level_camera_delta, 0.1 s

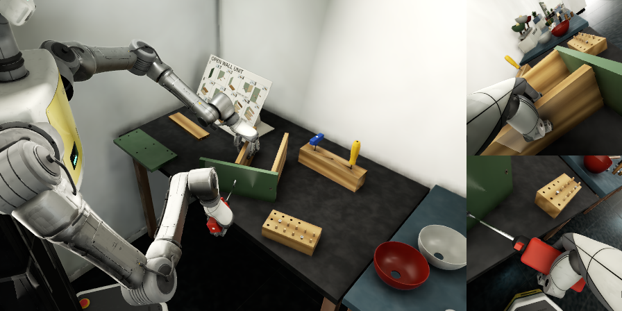R -63 960 849, -37 90 24, 85 43 -31, 0, tips 17 40 129, 24 57 131, 6 49 130, -11 57 130. L 59 893 1162, 5 100 0, -94 5 34, 10, tips 15 -31 134, 25 -57 135, 6 -57 135, -11 -57 132. Base. Camera 1736, 0 61 79, 100 0 0

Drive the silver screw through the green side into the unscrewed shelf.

R501498505499499500500t502523492i498488495m499499500r499499500 L496511494499500501490t504463484i495521490m499511494r500505498 B500500500
